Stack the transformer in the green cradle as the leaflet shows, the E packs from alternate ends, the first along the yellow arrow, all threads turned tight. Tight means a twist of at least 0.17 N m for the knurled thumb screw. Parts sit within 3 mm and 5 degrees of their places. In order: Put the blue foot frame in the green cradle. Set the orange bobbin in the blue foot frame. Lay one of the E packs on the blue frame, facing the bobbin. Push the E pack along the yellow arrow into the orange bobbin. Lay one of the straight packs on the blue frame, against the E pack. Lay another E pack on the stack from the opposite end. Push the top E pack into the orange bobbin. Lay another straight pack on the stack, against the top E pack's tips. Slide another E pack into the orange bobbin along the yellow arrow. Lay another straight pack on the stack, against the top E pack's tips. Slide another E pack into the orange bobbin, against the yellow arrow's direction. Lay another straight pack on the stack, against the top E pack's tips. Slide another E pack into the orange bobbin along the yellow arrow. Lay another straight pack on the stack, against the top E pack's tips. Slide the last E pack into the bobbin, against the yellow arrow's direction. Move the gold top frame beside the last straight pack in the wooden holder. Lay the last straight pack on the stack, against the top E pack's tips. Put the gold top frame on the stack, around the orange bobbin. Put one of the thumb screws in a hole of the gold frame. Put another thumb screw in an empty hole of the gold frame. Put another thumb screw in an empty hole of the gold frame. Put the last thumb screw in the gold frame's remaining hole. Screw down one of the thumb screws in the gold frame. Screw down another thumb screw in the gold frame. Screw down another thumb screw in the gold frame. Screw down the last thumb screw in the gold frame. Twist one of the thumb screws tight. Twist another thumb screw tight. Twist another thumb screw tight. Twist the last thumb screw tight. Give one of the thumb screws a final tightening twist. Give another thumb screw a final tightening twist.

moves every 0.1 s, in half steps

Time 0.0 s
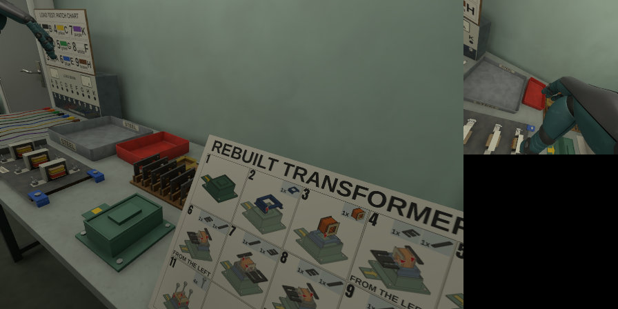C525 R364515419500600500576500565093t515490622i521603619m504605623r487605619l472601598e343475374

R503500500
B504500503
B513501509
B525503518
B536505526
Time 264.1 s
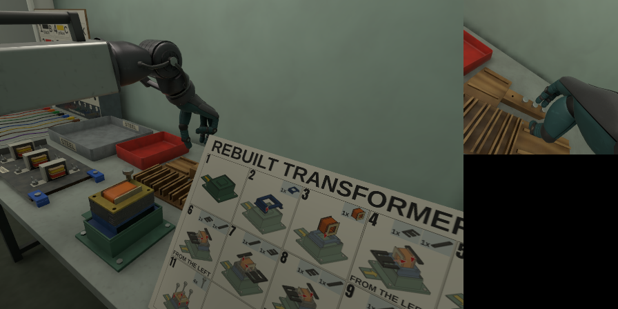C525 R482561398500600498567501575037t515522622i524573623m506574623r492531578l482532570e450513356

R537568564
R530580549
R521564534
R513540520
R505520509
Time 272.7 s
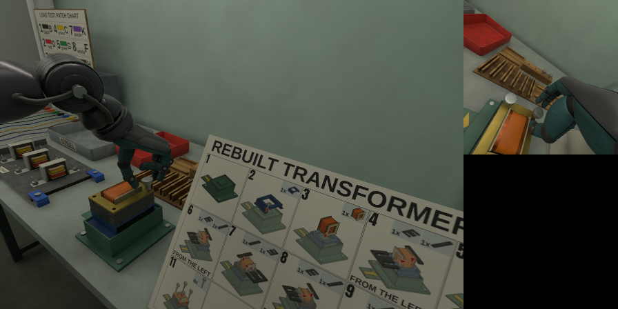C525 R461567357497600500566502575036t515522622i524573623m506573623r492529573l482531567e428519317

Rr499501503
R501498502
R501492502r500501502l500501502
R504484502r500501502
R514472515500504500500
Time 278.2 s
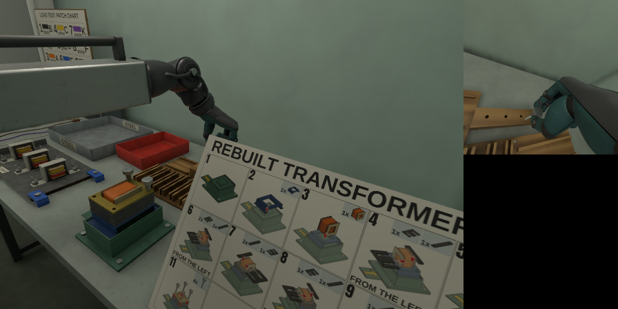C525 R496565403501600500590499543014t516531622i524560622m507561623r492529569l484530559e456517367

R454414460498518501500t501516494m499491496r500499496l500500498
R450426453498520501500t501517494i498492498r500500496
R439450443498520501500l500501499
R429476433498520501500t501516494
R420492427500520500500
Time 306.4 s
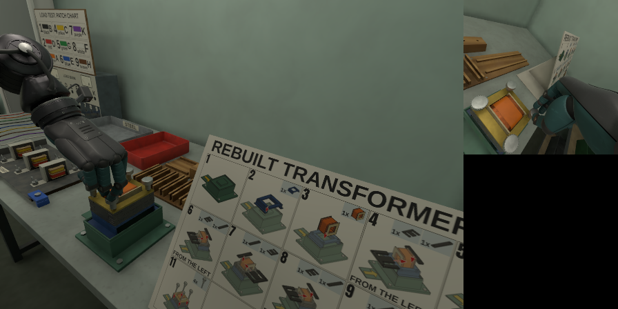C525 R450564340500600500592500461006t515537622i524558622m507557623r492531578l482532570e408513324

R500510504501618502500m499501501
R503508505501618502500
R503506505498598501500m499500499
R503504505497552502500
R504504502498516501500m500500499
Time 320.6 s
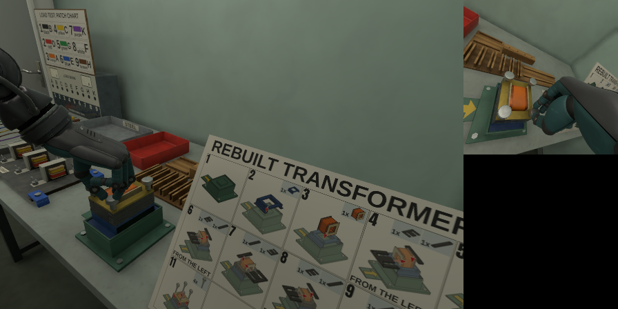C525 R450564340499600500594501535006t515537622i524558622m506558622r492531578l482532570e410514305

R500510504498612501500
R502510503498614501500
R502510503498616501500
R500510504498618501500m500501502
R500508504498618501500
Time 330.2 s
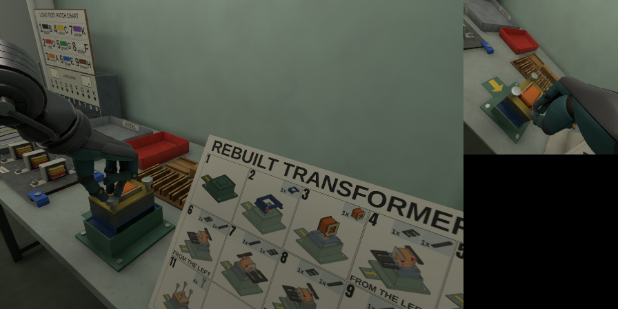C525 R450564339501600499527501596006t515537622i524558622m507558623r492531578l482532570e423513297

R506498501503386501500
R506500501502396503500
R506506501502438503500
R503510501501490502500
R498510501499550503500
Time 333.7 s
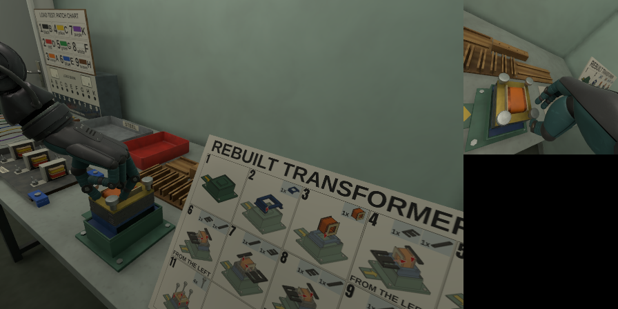C525 R450564340500600499592501538030t515525622i524570623m506570623r492531578l482532570e409513309

R502516499502456499500
R503520501503484501500
R503514501
hold
hold
Rt500503500i500498500m500496500
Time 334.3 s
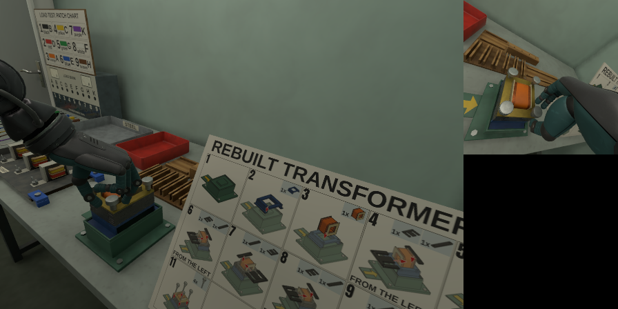C525 R450567340500600500586500550030t515525622i524570623m506570623r492531578l482532570e411516304

Rt500506500i500496500m500494500
Rm500494500
Rt500505500i500496500m500494500
Rt500505500i500496500m500494500
Rt500505500i500496500m500494500
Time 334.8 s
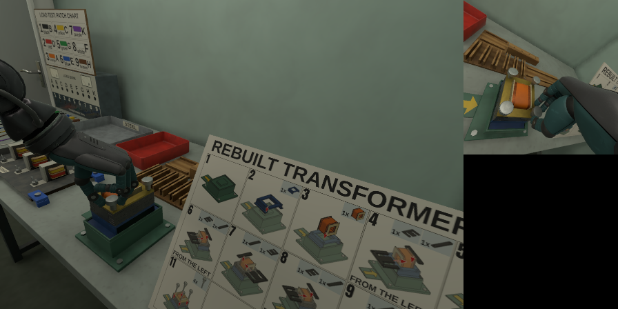C525 R450567340500600500587500550018t515531622i524565623m506562624r492531578l482532570e411516304

Rt500500499i500496500m500499500
Rt500499499i500496499m500499499
R500502500t500504499i499499500m500496498
Rt501515495i499496499m500490496r500500498l501500499
Rt502522493i498491498m499487495r500499496l502499496
Ri498490498
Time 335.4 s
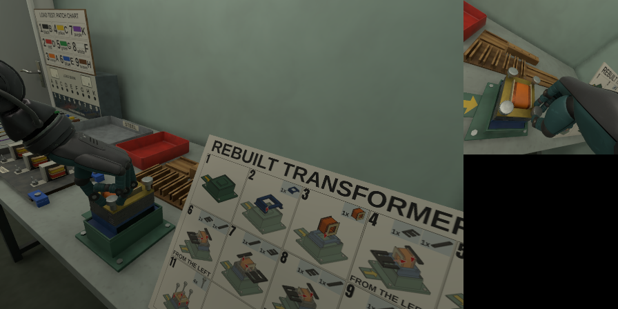C525 R450567340500600500587500550013t515533622i524562623m506560623r492531575l482531568e411516304

R501502502500510500500t502519493m499487495r500499496l502499496
R501502502500534500500r500499496l502500496
R501504502500554500500t503520492i498490497m500487494r500499496l501500496
R499504503500562500500t504523490i498489497m500485493r500499496l501499496
R500504504498564501500t506525489i498488497m500484493r500499496l501499496
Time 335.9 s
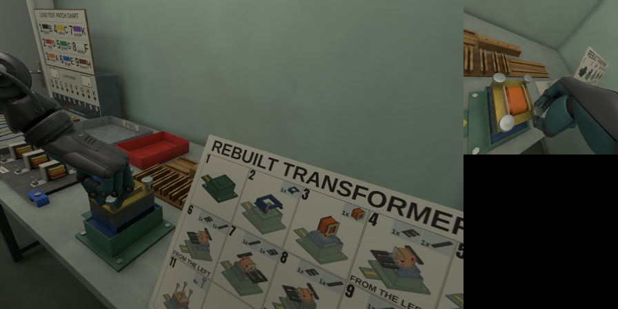C525 R450568340500600500599500511012t512534622i524562623m506561624r492529570l484530562e408516312

R502504503498566501500t506526488i498487496m499483492r500499496
R503504505500566500500t507526488r500499496l500500498
R503506505500564500500t509526488m498482491r500499496
R503506505498564501500
R502504503499564503500i498490497r499500497l500501499
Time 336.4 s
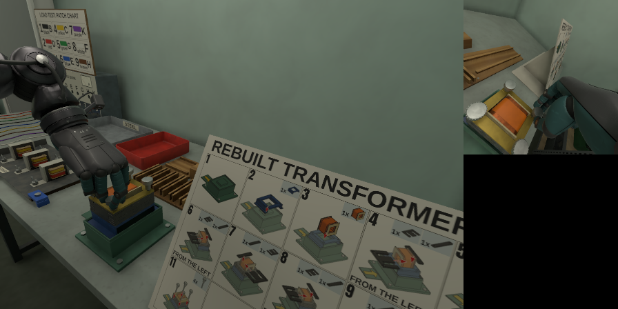C525 R450568340500600500588500452012t510533622i524560622m507561624r493528566l483530558e409517328

R502504503499554503500t511527488
R502504503498530501500
Rt513527488r500501498l501501500
hold
Rt515527487i497490497m498481491r500501498l501500500
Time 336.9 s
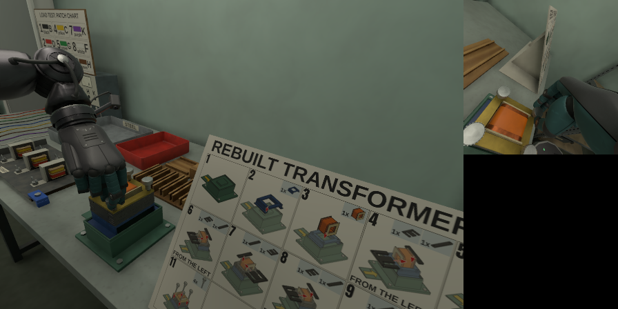C525 R450568340500600500577500436012t509534622i524560622m507561624r492529564l483531557e413517334

Rt509517494i498494498m499488495r500500499
Rt501503499i500499499m500498499r500499500l500499500
Rt499500500i501500500m500501500
Rt500499500i500501500
R502504503t501499500m500501500l500501500
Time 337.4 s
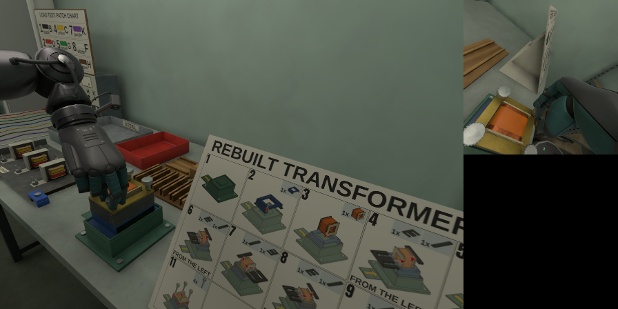C525 R450568340499600500577500436015t508532622i525561622m508563624r492528565l483530557e413517334

Rt501499500i499501500
Rt501496500i500504500m500503499
Rt504492500i500510501m499508499r499501505l500501504
Rt505493500i500511500m499509498r499501506l500500508
Rt504496500i499507500m499505499r499503510l500500510
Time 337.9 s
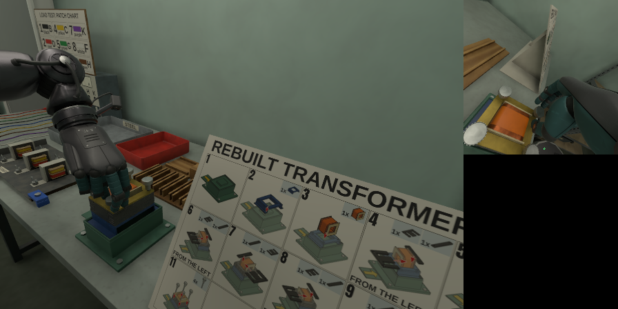C525 R450568341499600500577500436032t513525622i524571623m507572623r492529570l482531561e413517335

Rt503500500i499502500m499500499l500500506
Ri499499500m500498500r500502505
R502498499i500498500r500501503l500501502
R502490499i500498500l500501505
R502484499r500500502
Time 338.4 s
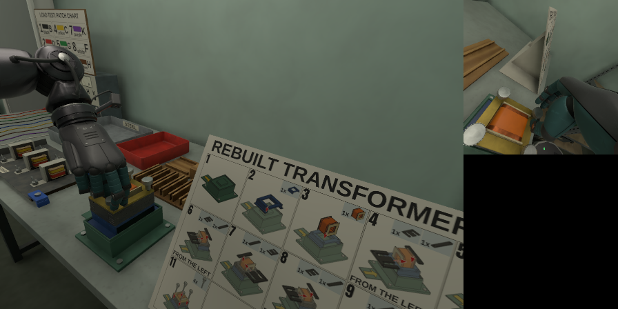C525 R450566340499600500577500436030t515525622i524570623m507571623r491531577l482532568e413516334

R500482500
R500484500
hold
hold
hold
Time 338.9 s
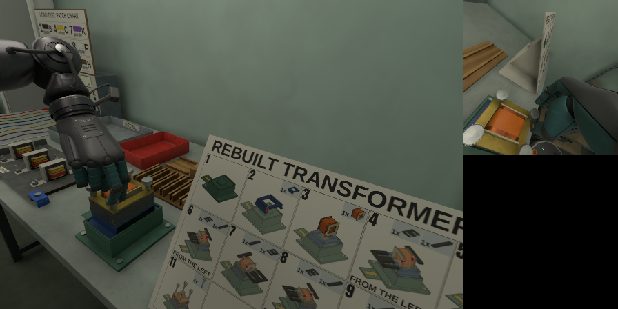C525 R450564340499600500577500436030t515525622i524570623m507571623r491531579l482532570e413513334

R502496503500484500500t500502500i500499500m500498500
R501492509500464500500t500506500i500495500m500494500
R499490514500438500500t500509500i500492500m500491500
R497490523500414500500t500510500i500490499m500489500
R497494530500400500500t501504499i500498500m500498500r500500499
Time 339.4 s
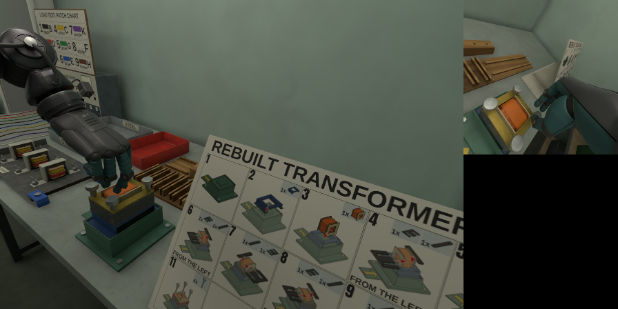C525 R450562345499600499599501486012t515534622i524561622m507561623r491531579l482532570e408512326

R498500534503394501500t502515494i499493498m499493497r500499496l501500498
R496502535503392501500t500500501i500500501m500498500r500500499l500500501
R496500535503392501500t499500502i500498500
R499500536503392501500
R500502535504392500500t500499501i500498500
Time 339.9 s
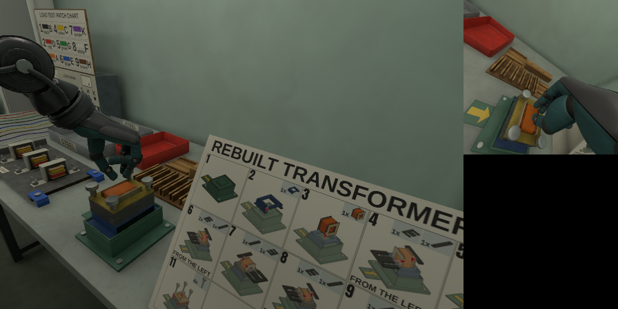C525 R448562354500600498563501578007t515537622i524560622m507558623r491531578l482532570e415511313

R500502535503392501500
R500502538503392501500
R500500538504394502500
R498500534502402503500
R499500524502426503500
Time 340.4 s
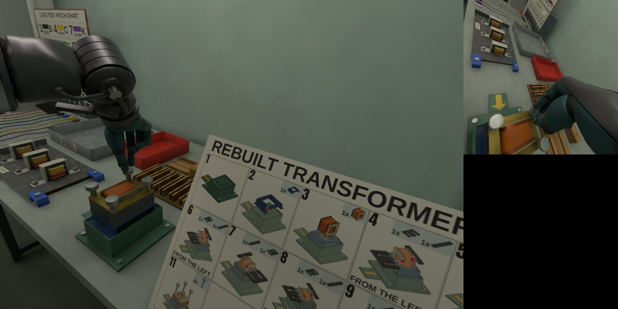C525 R448562364501600500472500596006t515537622i523558622m507558623r491531578l482532570e438512319

R500502516501454502500
R500502507499478503500
R499500503
hold
hold
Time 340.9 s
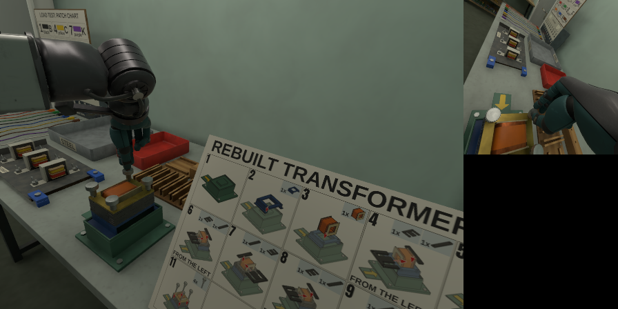C525 R447562365500600500458500591006t515537622i523558622m507558623r491531578l482532570e444512324

R501510502500500500500
R501520502500508500500
R500516500500548500500
R501510497498592501500
R501510497498612501500
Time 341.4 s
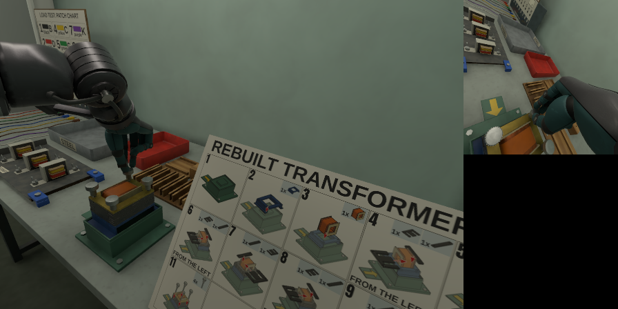C525 R447564365499600500504500600006t515537622i523558622m507558622r491531578l482532570e435514320

R499510498497616499500
R499510498499614498500m499501502
R500510500499612498500
R498510501498612501500
R499510503498614501500
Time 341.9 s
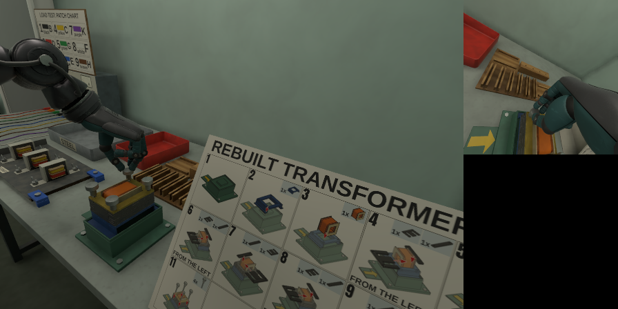C525 R447564365499600500585501553006t515537622i523558622m506558622r491531578l482532570e411513327

R501512502498616501500
R502512503498616501500m501501502
R502510503498616501500m501502502
R500510504498616501500m501503502
R500512504498616501500m500504502
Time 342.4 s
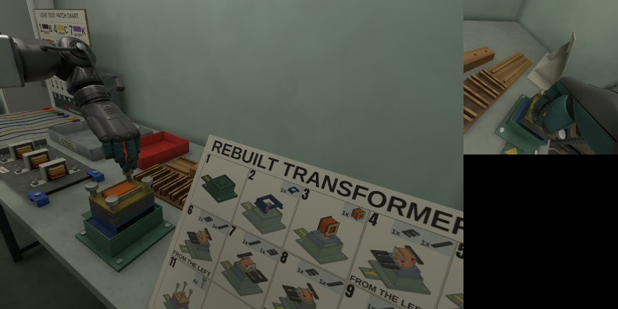C525 R447564365500600501579501439005t515537622i523558622m506557623r491531578l482532570e410513354

R500510504498612501500
R502504503499572503500m500504502
R502498503499520503500
R501498502498460501500m500504502
R500500500500412500500m500503501
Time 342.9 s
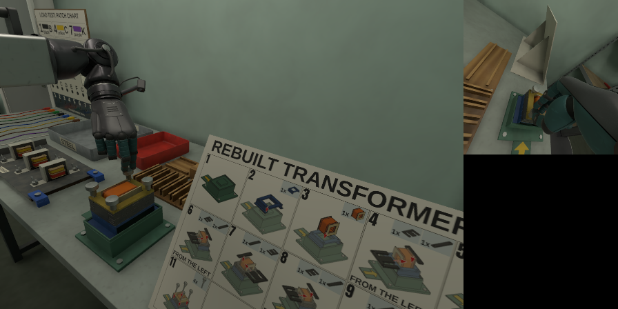C525 R447563366499600500566500425006t515537622i523558622m506559624r491531578l482532570e416513364

R501500497500390500500
R501500497500384500500
R501500497502384499500m500501500
R501500497503386501500m500498499
R502500496503386501500
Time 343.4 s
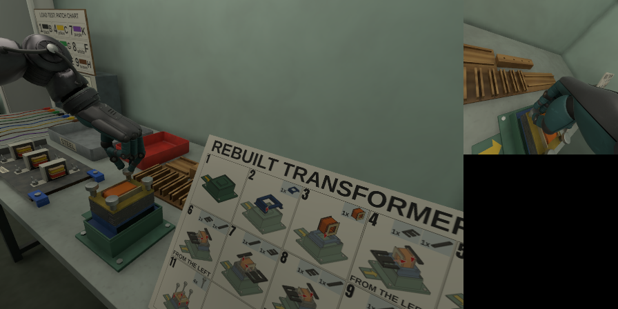C525 R446564366499600498599502514007t515537622i523558622m506560624r491531578l482532570e407513337

R503498498504384500500m500498499
R503498498504386500500m500498499
R503498498502390499500
R503498498503390501500
R504500500504386502500m500498499
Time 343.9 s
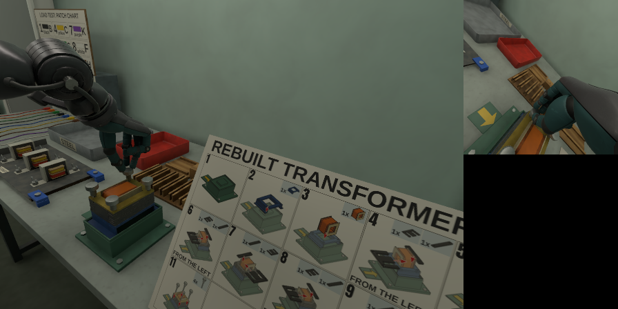C525 R447563365500600498535501594006t515537622i523558622m506559623r491531578l482532570e424513320

R506500501504384502500
R506498501501386502500
R506502501501424502500
R503510501
R500510500499534503500
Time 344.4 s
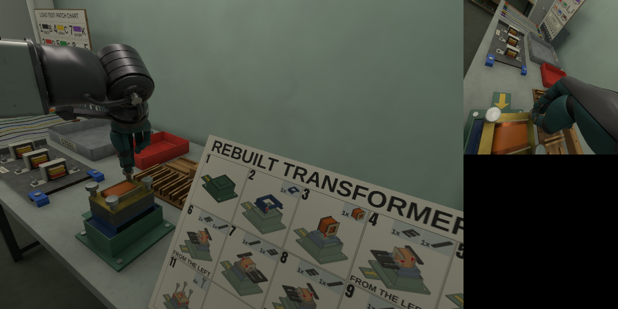C525 R447564365501600501463500593005t515537622i523558622m506557622r491531578l482532570e443514324

R499510498499586503500m500501501
R499510498498610501500
R499510498498616501500m500502502
R499510498500614500500
R500510500500612500500
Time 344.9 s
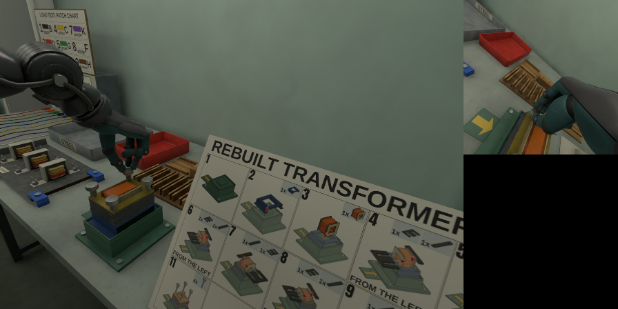C525 R447564365500600500560500580006t515537622i523558622m506558622r491531578l482532570e420514320

R498510501498612501500m501501502
R499510503498614501500
R500512504498616501500
R500512504498616501500
R500512504498616501500m500502501
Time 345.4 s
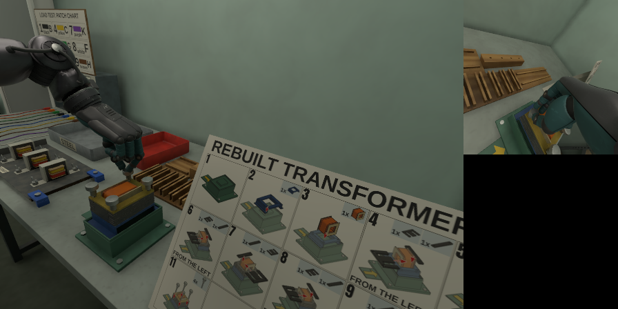C525 R447564365500600500599501484006t515537622i523558622m507557623r491531578l482532570e407513341

R500512504498618501500
R500510504498618501500
R503510505499614503500m500503502
R502510503499580503500m499503502
R502510503498534501500
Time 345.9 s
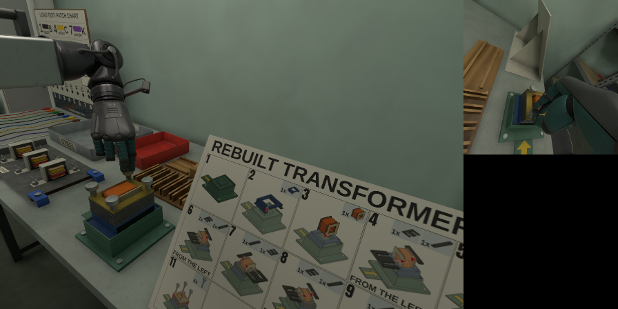C525 R447564366500600500548500412005t515537622i523558622m506557622r491531578l482532570e418514365

hold
Rm500504502
R499510503501502502500
Rm500505503
R501504502
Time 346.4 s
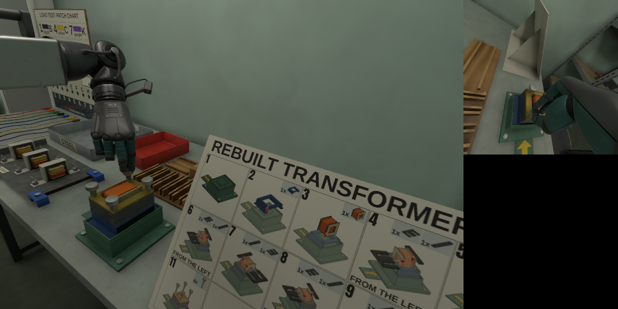C525 R447564366499600500547500411005t515537622i523558622m506557622r491531578l482532570e419514367

R501498502501496502500m500506503
R501498502500460500500
R500498500502416499500
R499498498502392499500m500498499
R501498497502384499500m500496498
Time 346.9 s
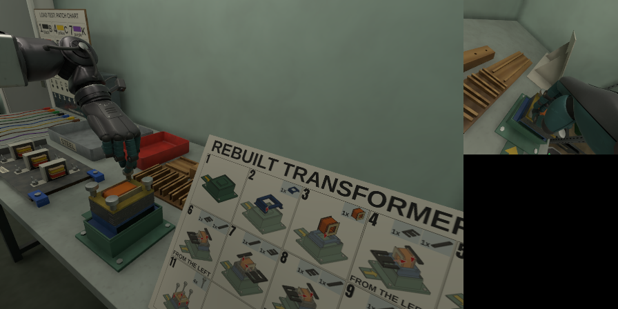C525 R447564366499600499591501458008t515537622i523558622m506561625r491531578l482532570e410513355

R501500497502384499500
R501500497502384499500
R502500499502384499500
R502500499503386501500
R503498498503388501500
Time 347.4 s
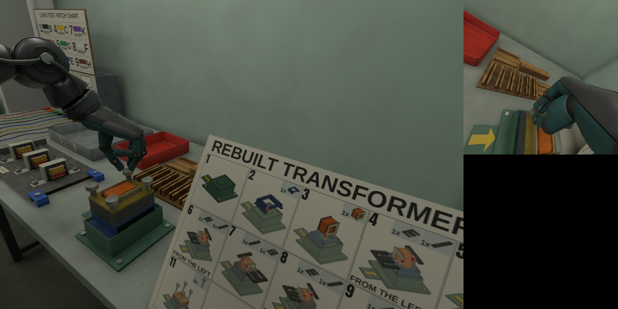C525 R446564365499600498579502562006t515537622i523558622m506558623r491531578l482532570e411513328

R505498497504390500500
R506500499504388500500
R506500501503386501500
R506498501502384503500
R506498501502386503500
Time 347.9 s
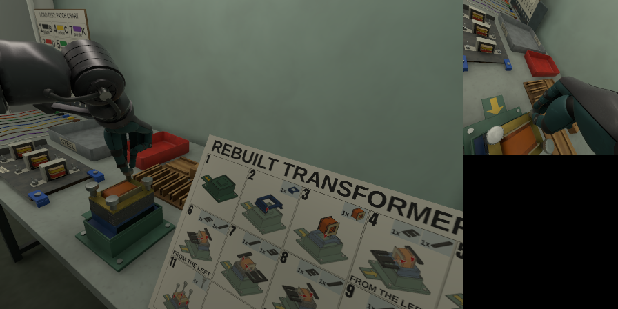C525 R447563365501600499482501598006t515537622i523558622m506558623r491531578l482532571e434513320

R506502501502420503500
R503510501501468502500
R500510500499528503500
R499510498498582501500
R499510498498608501500
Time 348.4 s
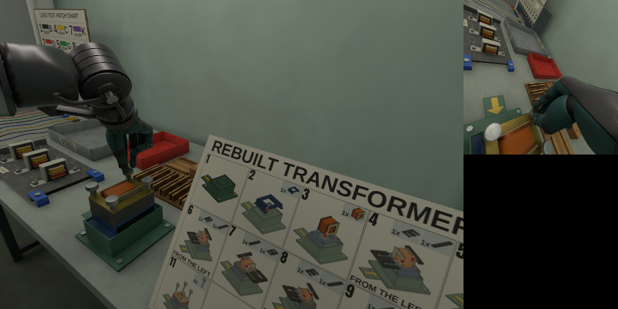C525 R447564365500600500497500600006t515537622i523558622m506558622r491531578l482532571e436514321

R499510498498614501500m501501501
R500510500498614501500m501501501
R498510501500612500500
R498510501500614500500
R499510503498616501500
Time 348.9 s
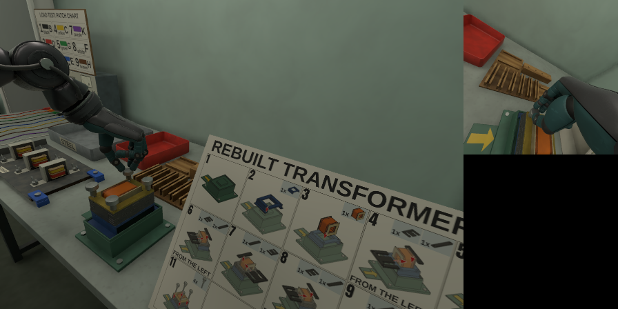C525 R447564365499600500587500549006t515537622i523558622m507559622r491531578l482532571e412514325

R499510503498616501500m500500501
R500510504498616501500
R500510504498616501500
R500510504498616501500m499500502
R502510503498618501500
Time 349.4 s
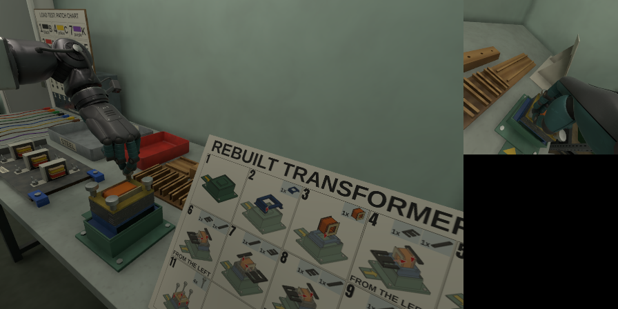C525 R447565365499600501583501445006t515537622i523558622m506559624r491531578l482532571e409514352

R503506505498616501500
R503502505498586501500
R504494502498538501500m500499499
R503494501498480501500
R500496500500424500500
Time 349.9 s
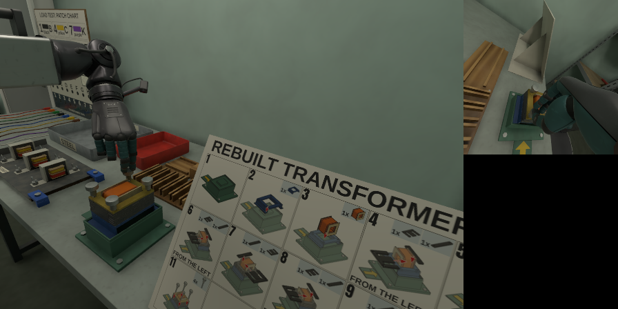C525 R447564366499600500562501421006t515537622i523558622m506559624r491531578l482532571e417513365

R500498500500394500500
R501498497500386500500m500498499
R501500497502384499500
R501500497503384498500m500500499
R502500499502386499500
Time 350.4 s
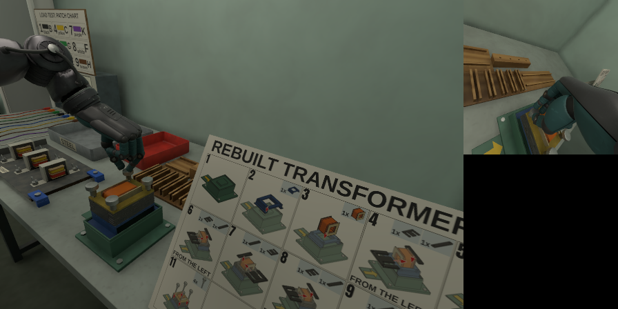C525 R446564365499600498598501519006t515537622i523558622m506558623r491531578l482532571e407513338

R503498498503386501500m500501500
R503498498503386501500
R503498498504390500500
R506500499503390501500
R507500500503388501500
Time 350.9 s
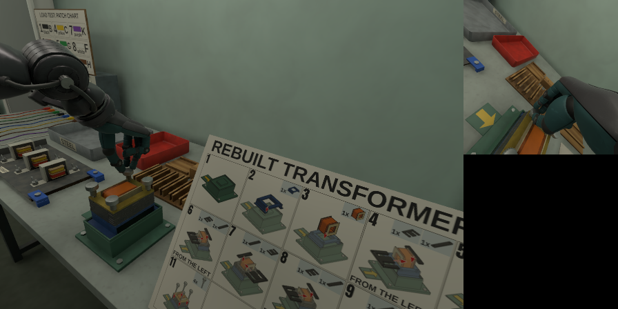C525 R447564365501600498530501595006t515537622i523558622m506558623r491531578l482532571e422513320

R506498501504386502500
R506498501502384503500
R506498501502410503500
R504498502502458503500
R502498499499490503500
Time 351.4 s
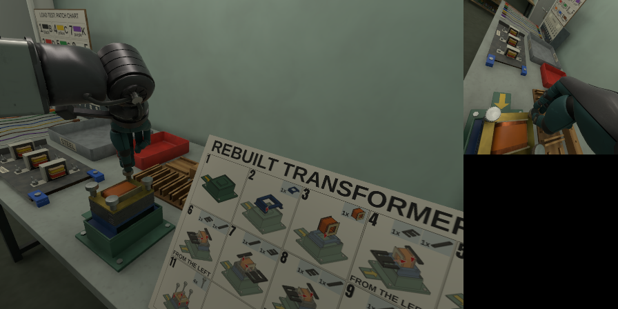C525 R447563365501600501458499591006t515537622i523558622m506558623r491531578l482532571e444513324

hold
R501500502
R501504502
R501510502
R501512502500526500500
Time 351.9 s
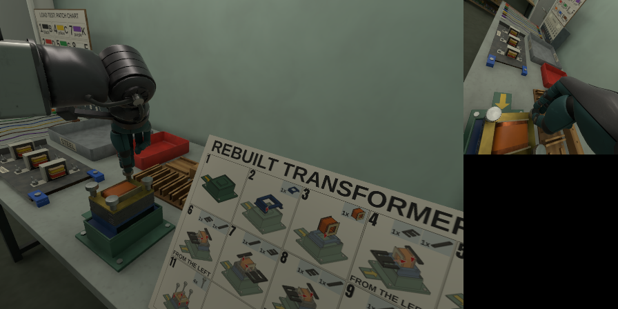C525 R447564365500600501461499592005t515537622i523558622m506557622r491531578l482532571e444514324

R500510500500572500500
R499510498498604501500
R499510498498614501500
R499510498499614498500m501502502
R500510500499612498500
